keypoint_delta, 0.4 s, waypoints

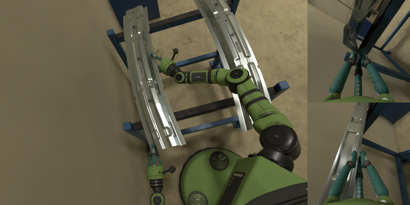R -151 927 588, -69 15 71, 66 52 54, 12. L -146 916 82, -9 3 100, 83 56 6, 11. Camera 1731, -15 94 31, 99 16 0

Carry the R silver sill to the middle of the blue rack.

R506481499507500506491488493 L508490499492493500511504502
